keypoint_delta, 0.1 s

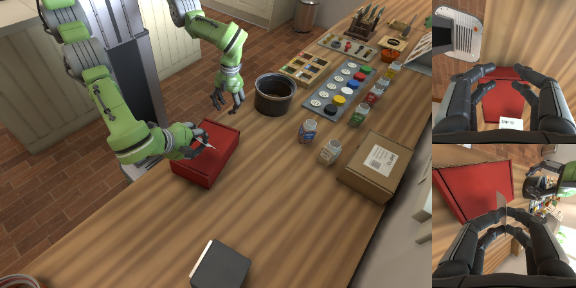R -52 538 458, 46 67 58, 43 -74 52, 0, tips 18 -3 145, 18 8 146, -18 7 146, -18 -4 144. L 39 593 669, -2 100 1, 88 2 -48, 30, tips 18 23 147, 18 -23 146, -18 -23 147, -18 23 146. Base. Camera 727, 0 77 64, 100 0 0

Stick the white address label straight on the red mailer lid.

R514505533482500513478500516t500514492i500477487m500477487r500516492 L500500500504500498496500502t500500501i500500500m500500500r500500500 B500500500
